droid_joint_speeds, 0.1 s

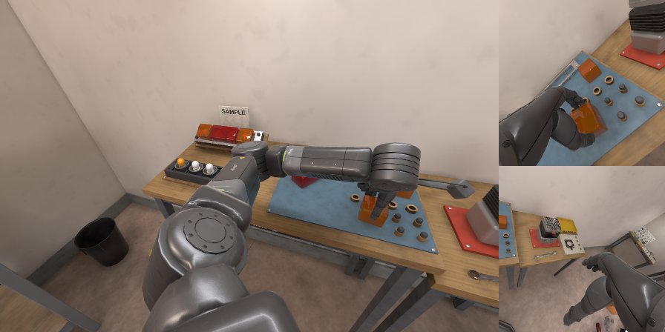R joints 122 25 -71 102 -95 107 -106, 434 -57 336, 0 0 -100, 100 0 0, 96, tips 15 -12 123, 21 106 124, 4 106 125, -13 107 122, -28 104 102. L joints 64 57 -55 120 42 -106 85, 474 311 55, 0 0 -100, -78 -63 0, 52, tips 15 -11 125, 24 -77 126, 6 -77 125, -10 -40 61, -21 -40 55. Torso joints 247. Base. Head 69 36. Camera 66 83 484, 24 76 -61, 93 -36 -8

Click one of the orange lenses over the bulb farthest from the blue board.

[0.00, 0.00, 0.00, 0.01, 0.00, 0.00, 0.00, 0.00, 0.000, 0.000, 0.000, 0.000, 0.000, 0.000, 0.000, 0.000, 0.000, 0.000, 0.000, 0.000, 0.000, 0.000, 0.000, -0.11, 0.76, 0.29, 0.45, 0.45, 0.15, -0.05, 0.61, 0.000, -0.002, -0.010, 0.000, 0.000, 0.000, 0.000, 0.000, 0.000, 0.000, -0.005, -0.010, 0.000, 0.000, 0.000, 0.001, 0.000, 0.000, 0.00, 0.00, 0.00]
